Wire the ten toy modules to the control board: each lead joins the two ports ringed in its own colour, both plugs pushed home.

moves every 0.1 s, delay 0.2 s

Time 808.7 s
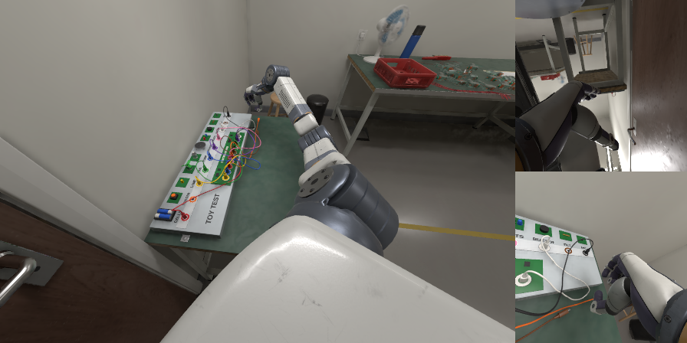C549 R494613443490599508430488570018t517523607i517568608m506544575r490540566l478539560e546593352 L447679178456430556470453417096t515512623i521394624m504394625r487393622l472396602e488623140 E445548

R524528480483499505500t500501499i501497499m500500499l501500499
R519527484487499503500t500503500i500499500
R512524490492499502500t500502499i500497499
R506519495t500501500i500501500
R502512498499500500500m500500501
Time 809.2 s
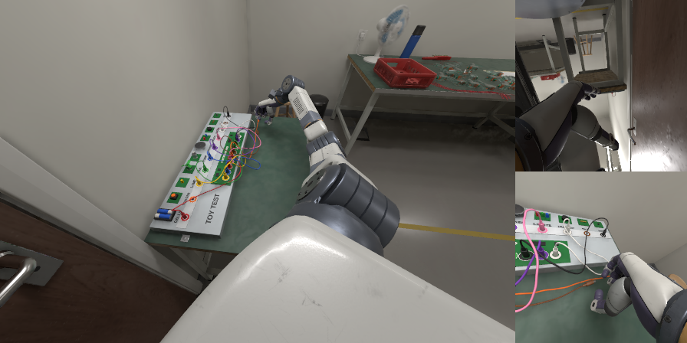C549 R505625433483597483429499570014t517526606i517566607m506544574r490540566l479539559e550596349 L447679178456430556470453417096t515512623i521394624m504394625r487393622l472396602e488623140 E445548

R501507499
hold
hold
hold
hold
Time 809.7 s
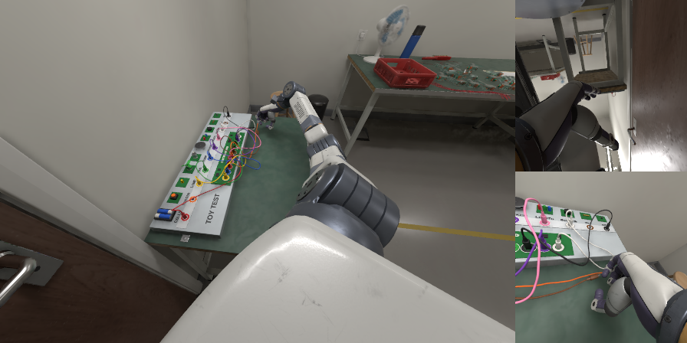C549 R505629433483597482429500570014t517526606i518567607m506544575r490540566l479539559e551597348 L447679178456430556470453417096t515512623i521394624m504394625r487393622l472396602e488623140 E445548

hold
R496503501
R492507502
R488513502
R486517501500501499500
R485519501
R487517500
R490515500
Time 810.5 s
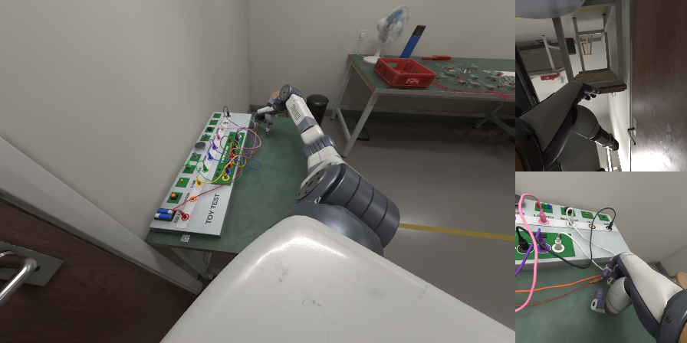C549 R501634433483597482429501571014t517526606i518567607m506544575r490540566l479539559e547599348 L447679178456430556470453417096t515512623i521394624m504394625r487393622l472396602e488623140 E445548

R494511500
R497507500
R500504500
R503502499
R506501499
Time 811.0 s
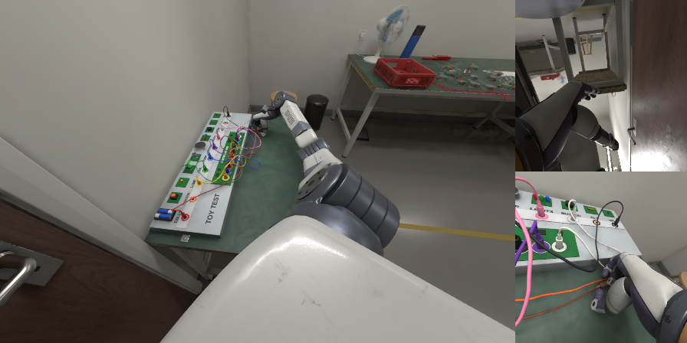C549 R497640433483597483429501571014t517526606i518567607m506544575r490540566l479539559e544600348 L447679178456430556470453417096t515512623i521394624m504394625r487393622l472396602e488623140 E445548

R510500498
R513500497
R516501495
R517502495
R519502494
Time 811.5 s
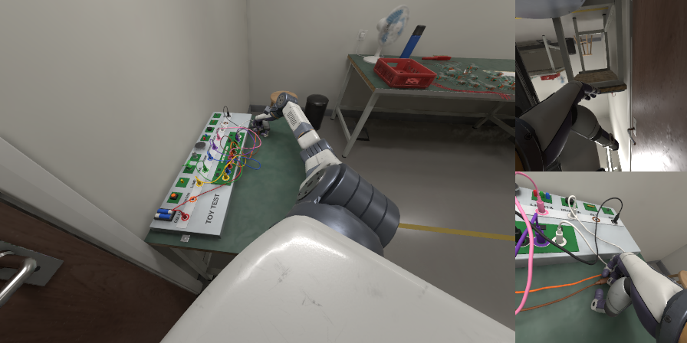C549 R501640432483597483429501571014t517526606i518567607m506544575r490540566l479539559e548601346 L447679178456430556470453417096t515512623i521394624m504394625r487393622l472396602e488623140 E445548

R520502494
R520501493
R519500493
R514499495
R508497497
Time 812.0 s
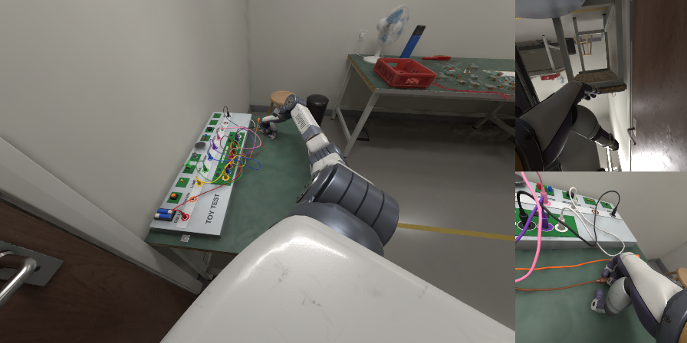C549 R510641429483597483429500571014t517526606i518567607m506544575r490540566l479539559e555602343 L447679178456430556470453417096t515512623i521394624m504394625r487393622l472396602e488623140 E445548

R502493500
R499488501502498499500
R497480504509493494500
R497474506517486489500e511488503
R497475508523482484500
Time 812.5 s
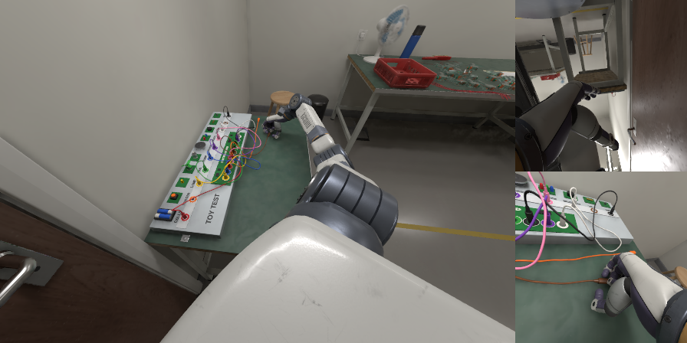C549 R513638428484597484428500570014t517526606i518567607m506544575r490540566l479539559e557601343 L447679178456430556470453417096t515512623i521394624m504394625r487393622l472396602e488623140 E445548

R497481508525480483500
R498489507522483485500
R499494506516487489500
R500499503509493494500
R500501502
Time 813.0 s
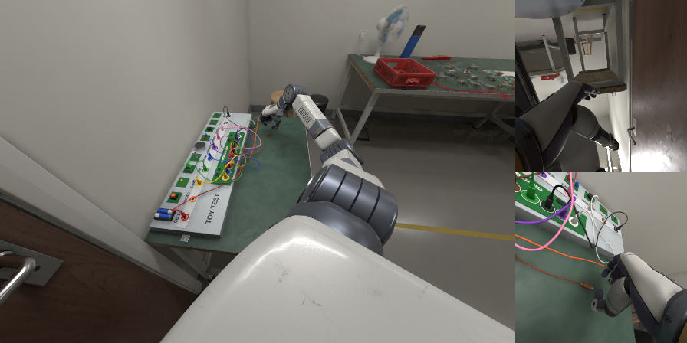C549 R513629433508598516412499548014t517526606i518567607m506544575r490540566l479539559e562597343 L447679178456430556470453417096t515512623i521394624m504394625r487393622l472396602e489623140 E445548

R500502501501499500500
hold
hold
hold
hold
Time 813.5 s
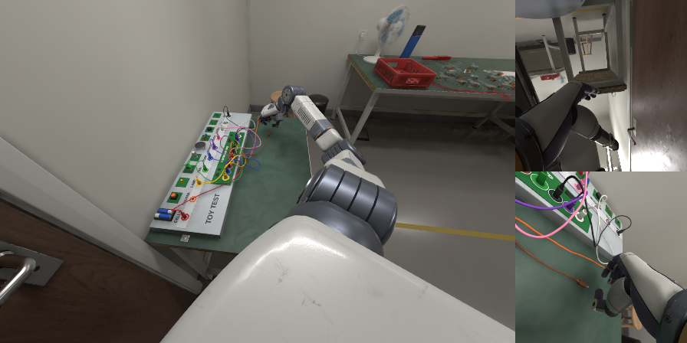C549 R513628434511596525409500542014t517526606i518567607m506544575r490540566l479539559e562597342 L447679178456430556470453417096t515512623i521394624m504394625r487393622l472396602e489623140 E445548

hold
R499500499500498500500e505493501
R499500499501495500500e512483503
R500500499501493500500e516474505
R501500499500493500500e515472505
R501500500499495500500e509478505
hold
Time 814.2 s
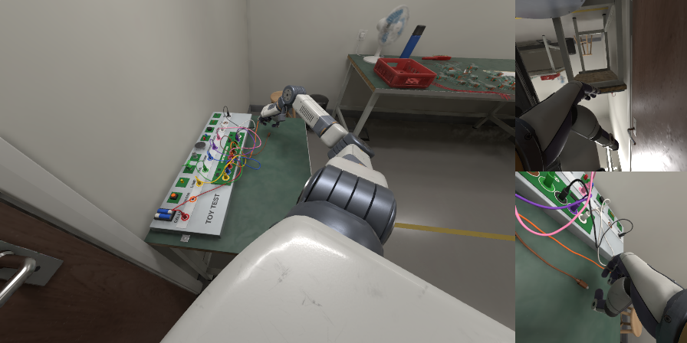C549 R513629434510596526406500535014t517526606i518567607m506544575r490540566l479539559e567590343 L447679178456430556470453417096t515512623i521394624m504394625r487393622l472396602e488623140 E445548

hold
hold
R500503499504500499500t501503500i500497500
R499507498509500498500t501502500i500498500m500500499
R499511495518501497500t501503500i500498500
R498511494526501495500t500503499i500498499
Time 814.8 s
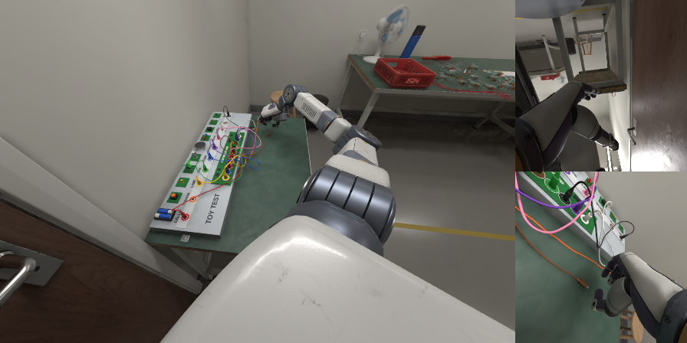C549 R513629434510595529406500533012t517527606i518566607m506544575r490540566l479539559e570588343 L447679178456430556470453417096t515512623i521394624m504394625r487393622l472396602e489623140 E445548

R499512492534501494500t500501500i500499500
R498513492536501494500t500501499i501497499
R499518493529501495500t500498501i500501501m500500501
R498522496519501496500t500499501i500501501
R499518499509500498500
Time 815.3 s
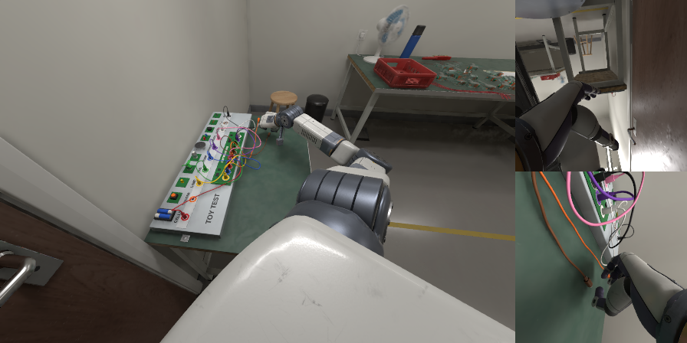C549 R512634433518571568406493533008t518530606i518563607m506543574r490540566l479539559e576604327 L447679178456430556470453417096t515512623i521394624m504394625r487393622l472396602e488623140 E445548

R499511500
R500503501501500500500
R501503500
Rt501500500
hold
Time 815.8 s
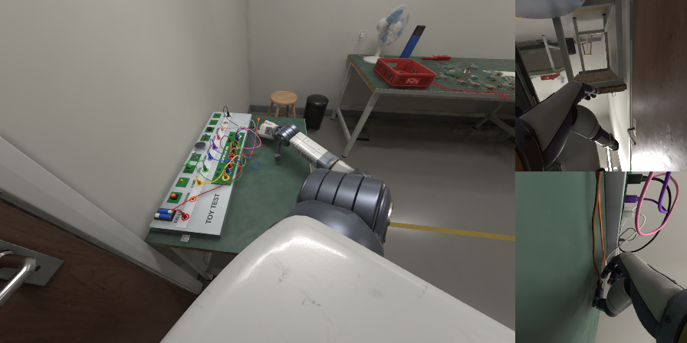C549 R512639432520561577406491532010t517529606i518565608m506543574r490540566l479539559e573610323 L447679178456430556470453417096t515512623i521394624m504394625r487393622l472396602e488623141 E445548

hold
Rt501505500i500495500
hold
Ri500495500
Ri501495500
Ri501495500
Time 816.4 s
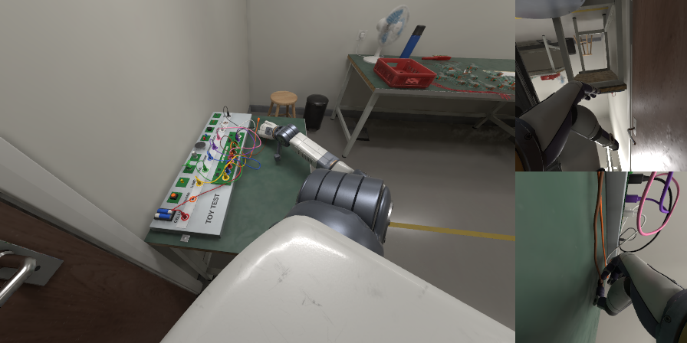C549 R512639432520561577406491532004t516533606i518561608m506543574r490540566l479539559e573610323 L447679178456430556470453417096t515512623i521394624m504394625r487393622l472396602e488623140 E445548

Rt501498501i501495500
Rt501500499i500498498
Rt501504498i500496497m500500497r500501498l500500498
Rt502508496i501493495r500500497
Rm500500497r500500497l501500497
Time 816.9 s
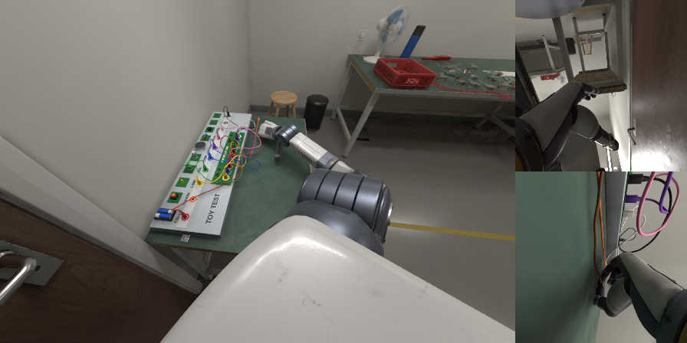C549 R512639432520561577406491532001t517534606i519556607m506544574r490540565l479539559e574610323 L447679178456430556470453417096t515512623i521394624m504394625r487393622l472396602e488623140 E445548

R499500500t502509496i502491495m500500497r500500497
R499496500m500500497r500500497l501501498
R497484501499501501500m500500497r500500497l500500498
R494467503498502502500t501506498i501493497m500500497r500500497l500500498
R486452507493506508500t500503499i500496498m500500497l500500498
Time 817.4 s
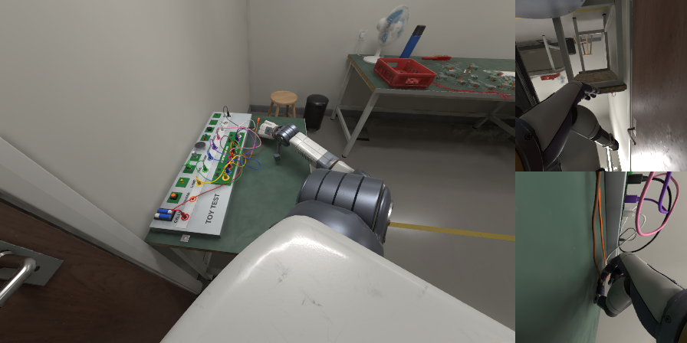C549 R512638432520562576406491533000t517535606i519556608m507544569r490540560l479540555e574609323 L447679178456430556470453417096t515512623i521394624m504394625r487393622l472396602e488623140 E445548

R476444511485512517500m500500497r500501498l500501498
R467446515478517525500m500500497
R463458516474520528500m500501498l500501499
R462470517473522529500r499501499l500501499
R463481517473522529500
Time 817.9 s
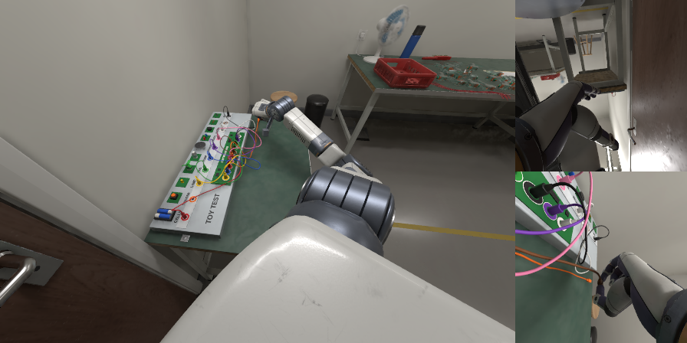C549 R502617436514580558417478551001t517534606i518556608m507544564r490541558l479540552e567605334 L447679178456430556470453417096t515512623i521394624m504394625r487393622l472396602e488623140 E445548

R461490517473522530500t500505498i501495498r500501499
R459498516474522530500t500504498r500502499
R457506516474522530500t501505497i501494497m500500499
R455514515474522530500t501506497i501493496
R454522513477519527500t501504498i501496497
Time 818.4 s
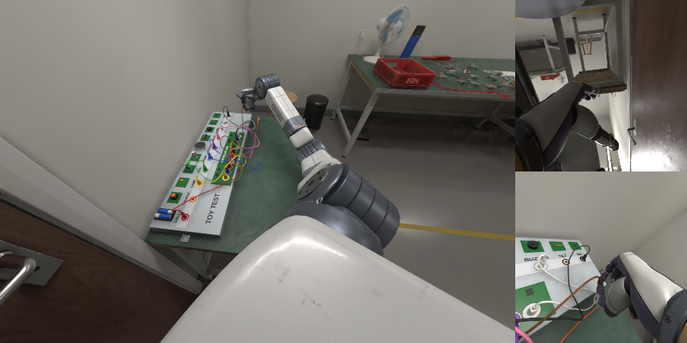C549 R480612443478597513460479589001t517534606i519556608m507545563r490543556l478541551e537601349 L447679178456430556470453417096t515512623i521394624m504394625r487393622l472396602e488623140 E445548

R454527511481516522500i501495497
R459526508488511514500
R466521504t500505497
R476513502499502502500t501507497i501494497
R486506501t502508496i501492496
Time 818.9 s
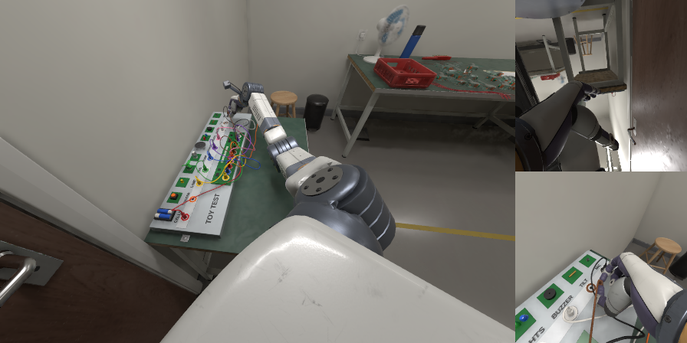C549 R458623447449586495486497599002t516534607i519556608m507545563r490543556l478541551e517600351 L447679178456430556470453417096t515512623i521394624m504394625r487393622l472396602e489623140 E445548

R494502501t503510495i502491495
Rt503511494i502490495
hold
hold
hold
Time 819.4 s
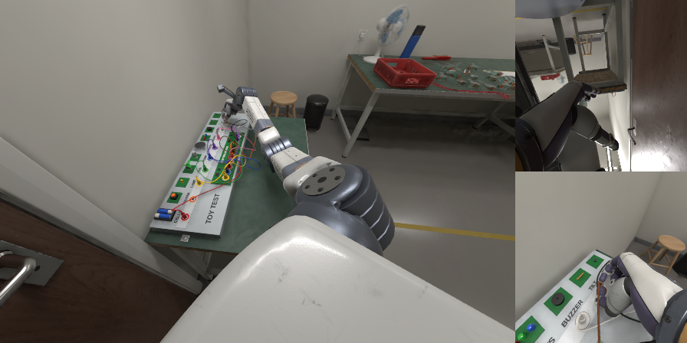C549 R454624447448585495486497599002t515533607i519556608m507545563r490543556l478541551e514600351 L447679178456430556470453417096t515512623i521394624m504394625r487393622l472396602e488623140 E445548

hold
R501505503500500499500t504516491i503486491m500500501
R501510505t505520488i504483488
R501511504
R501509503i504483488m500501499
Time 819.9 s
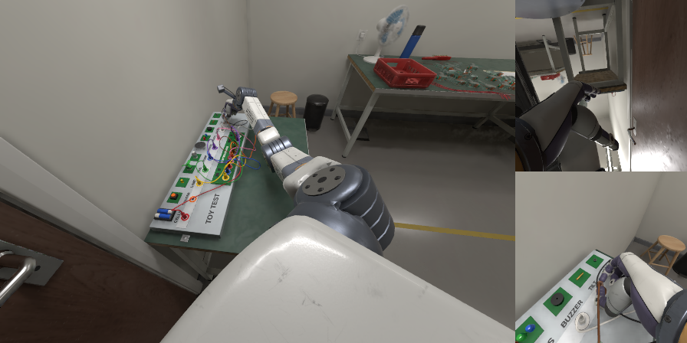C549 R454626448448586496486497599002t515533607i519555608m507545563r490543556l478541551e513599351 L447679178456430556470453417096t515512623i521394624m504394625r487393622l472396602e488623140 E445548

R502506502
R502505502
R502505501
R502507501
R502507501
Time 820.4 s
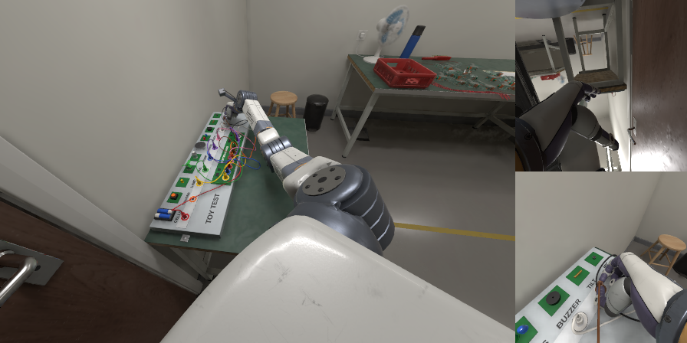C549 R454629449448585496486496599002t516533607i519555608m507545562r490543556l478541551e513600351 L447679179456430556470453417096t515512623i521394624m504394625r487393622l472396602e488623141 E445548

hold
hold
R501506501t504525484i505480485
R501507501t504526483i505479484
R501509500
R501511500
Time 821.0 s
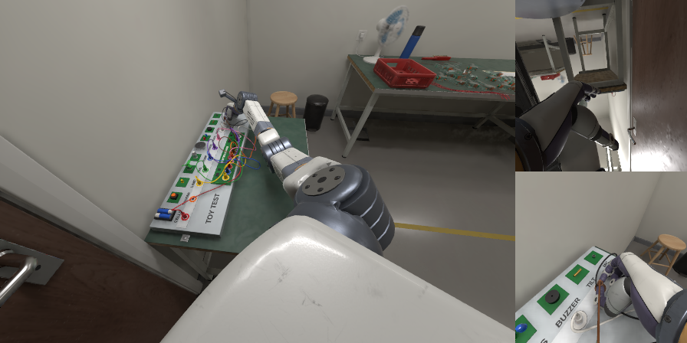C549 R455630449448585496487496599002t517533607i519555608m507545562r490543556l478541551e514600351 L447679179456430556470453417096t515512623i521394624m504394625r487393622l472396602e488623141 E445548

R500513500
R500515500
R500516499
R500518499
R500520499
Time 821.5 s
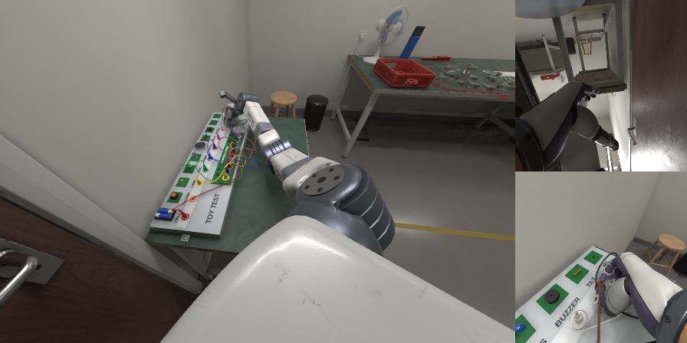C548 R455630449448585497487496599002t517534607i519555608m507545562r490543556l478541551e514601351 L447679179456430556470453417096t515512623i521394624m504394625r487393622l472396602e488623141 E445548

R500522499
Ri505477482
R499517499498499498500
hold
hold
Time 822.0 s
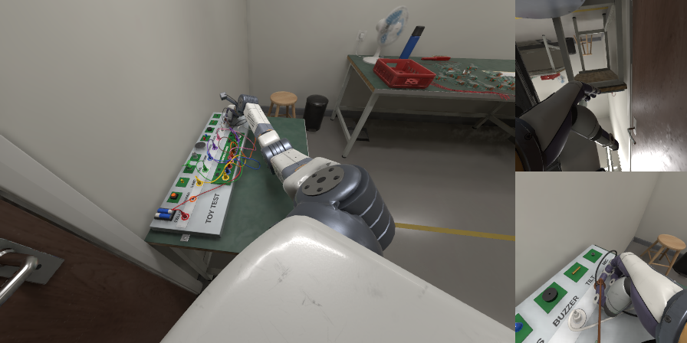C548 R455632449448585497487495599001t518534606i519556608m507545562r490543556l478541551e514601351 L447679179456430556470453417096t515512623i521394624m504394625r487393622l472396602e488623141 E445548

R499510500
R499504500
R498500501
R498497501
R499497501
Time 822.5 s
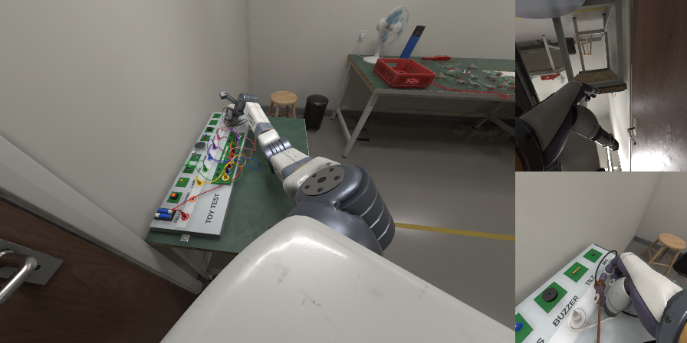C549 R455631448449586495486497599001t518534607i519555609m507545562r490543556l478541551e514600350 L447679178456430556470453417096t515512623i521394624m504394625r487393622l472396602e488623140 E445548

R499497501
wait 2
R499498501t504523485i505479483m500499501
R499499501t502513492i502490491m500499505r500498504l501499503
Rt501500498i500504497m500500507r500496505
R499500501t500495500i498509499m500499510r500499505l501498506
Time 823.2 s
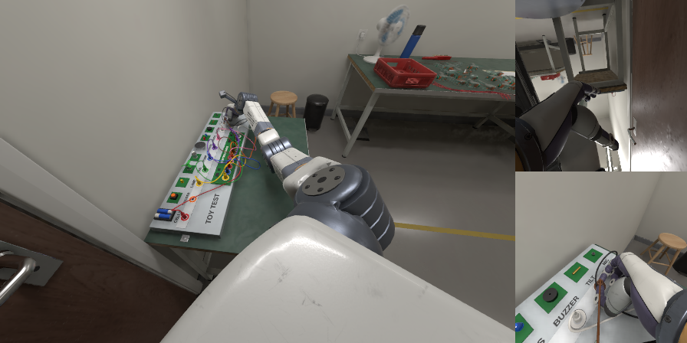C549 R455631448449586495486498599001t517534607i519555609m507545563r490543556l478541552e514600350 L447679178456430556470453417096t515512623i521394624m504394625r487393622l472396602e488623140 E445548

Rt500494501i496511500r500500503
R501499501t501495501i498507501r500500502l500499504
R503498501t501497500i500502500r500500502
R508496501i500499500r500500502
R518492503500500499500r500500502
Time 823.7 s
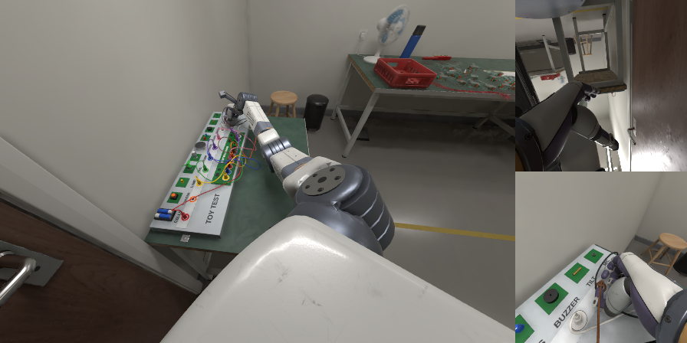C549 R455631448449586495486497599011t517528607i517566608m507543574r490540563l479539558e514600350 L447679178456430556470453417096t515512623i521394624m504394625r487393622l472396602e489623140 E445548

R531486506501499497500t500501500r500500502
R544479512503496489500t500502500
R554475517506492479500
R557478521508488469500
R556486523510486463500
